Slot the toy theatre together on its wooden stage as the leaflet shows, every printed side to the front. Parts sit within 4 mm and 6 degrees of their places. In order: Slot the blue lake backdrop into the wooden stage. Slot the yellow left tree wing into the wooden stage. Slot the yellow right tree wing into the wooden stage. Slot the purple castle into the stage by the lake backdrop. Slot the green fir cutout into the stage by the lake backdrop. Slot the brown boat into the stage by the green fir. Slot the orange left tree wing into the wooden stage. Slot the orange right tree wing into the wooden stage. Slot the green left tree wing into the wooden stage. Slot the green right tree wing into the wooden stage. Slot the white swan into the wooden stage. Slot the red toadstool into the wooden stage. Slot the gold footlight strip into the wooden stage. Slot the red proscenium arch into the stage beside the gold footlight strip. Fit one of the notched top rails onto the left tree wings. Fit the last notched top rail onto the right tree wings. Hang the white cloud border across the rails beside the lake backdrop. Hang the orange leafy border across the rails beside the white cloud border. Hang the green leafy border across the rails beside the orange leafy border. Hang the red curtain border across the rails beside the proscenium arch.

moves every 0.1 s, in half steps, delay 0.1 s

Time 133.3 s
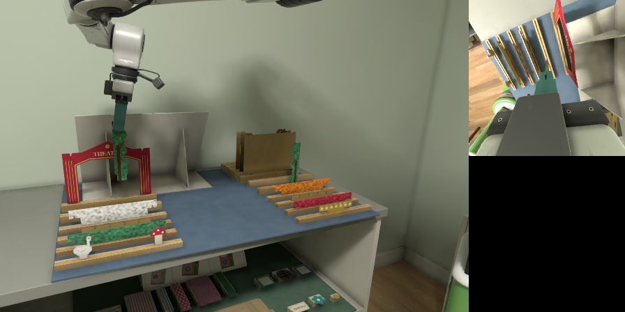C515 R420542472483598496477500597002e440469394

R605454569498562499500e483496549
R606460571498562499500e484514561
R605464575500562500500e482504571
R604466577500562500500e481488588
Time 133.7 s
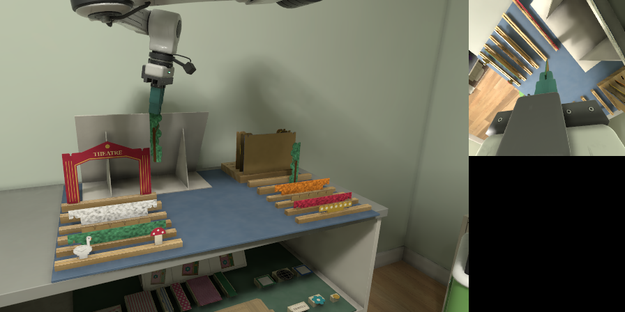C515 R442532486483599503522500598002e437469403

R603468579500562500500e482482595
R602470580501564498500e489486603
R601472582501564498500e495484609
R601472584500564500500e503484617
